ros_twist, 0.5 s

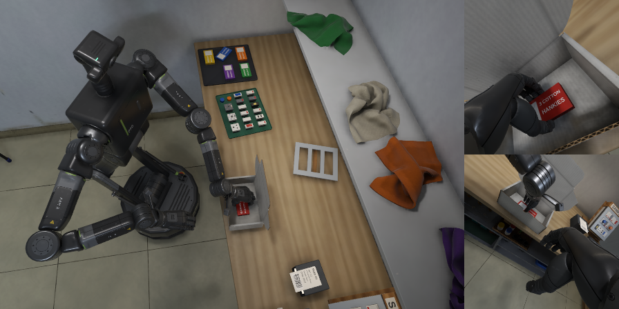R 368 -280 972, 3 2 -100, 87 50 4, 79, tips 15 0 124, 21 94 126, 4 94 125, -13 94 122, -28 95 107. L 577 -66 821, 0 0 -100, -89 -45 0, 53, tips 15 -12 125, 20 -80 125, 4 -80 125, -13 -79 121, -28 -77 109. Base. Camera 649 -555 2234, -13 45 -88, 94 33 3

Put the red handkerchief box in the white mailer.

right_twist: {linear: {x: 0.000, y: 0.000, z: 0.000}, angular: {x: 0.00, y: 0.00, z: 0.00}}
right_gripper: {position: 0.079}
right_thumb: {thumb_x: 0.000, thumb_y: 0.000, thumb_z: 0.000}
right_index: {index_x: 0.000, index_y: 0.000, index_z: 0.000}
right_middle: {middle_x: 0.000, middle_y: 0.000, middle_z: 0.000}
right_ring: {ring_x: 0.000, ring_y: 0.000, ring_z: 0.000}
right_little: {little_x: 0.000, little_y: 0.000, little_z: 0.000}
left_twist: {linear: {x: -0.002, y: 0.003, z: -0.001}, angular: {x: 0.00, y: 0.00, z: 0.00}}
left_gripper: {position: 0.038}
left_thumb: {thumb_x: -0.002, thumb_y: 0.002, thumb_z: 0.001}
left_index: {index_x: 0.000, index_y: 0.000, index_z: 0.000}
left_middle: {middle_x: 0.000, middle_y: 0.000, middle_z: 0.000}
left_ring: {ring_x: 0.000, ring_y: 0.000, ring_z: 0.000}
left_little: {little_x: 0.000, little_y: 0.000, little_z: 0.000}
cmd_vel: {linear: {x: 0.000, y: 0.000}, angular: {z: 0.000}}
